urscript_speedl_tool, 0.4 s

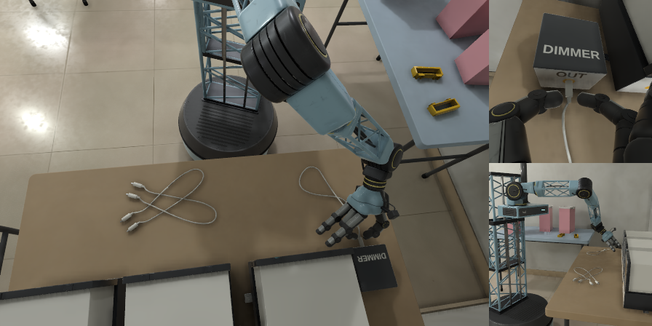R 427 837 99, -3 67 -74, -99 -13 -9, 21, tips 0 -24 158, 30 125 157, 0 20 160, -30 125 157. Camera 883, 7 92 38, 100 -7 0

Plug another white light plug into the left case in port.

speedl(in_tool([0.003, 0.004, -0.032, 0.00, 0.00, 0.00]), a=5)
rq_move(217)
set_thumb([0.000, 0.000, 0.000])
set_index([0.000, 0.000, 0.000])
set_middle([0.000, 0.000, 0.000])
set_ring([0.000, 0.000, 0.000])
